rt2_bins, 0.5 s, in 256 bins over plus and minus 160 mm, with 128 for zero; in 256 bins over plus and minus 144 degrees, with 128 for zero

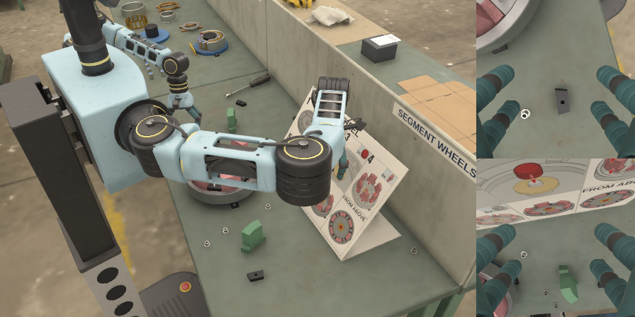R 471 -281 206, 0 -1 -100, -35 -94 1, 66, tips 19 -41 131, 19 41 131, -19 41 131, -19 -41 131. L 302 218 110, -15 -22 -96, -82 57 0, 69, tips 19 42 131, 19 -43 131, -19 -42 131, -19 42 131. Base. Camera -107 -832 919, 38 66 -65, 83 -55 -7

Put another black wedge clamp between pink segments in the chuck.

0 128 128 128 128 128 128 105 128 128 128 128 128 128 128 128 128 128 128 128 132 137 113 128 128 132 98 128 128 128 128 128 128 128 128 128 128 128 128 128 128 128
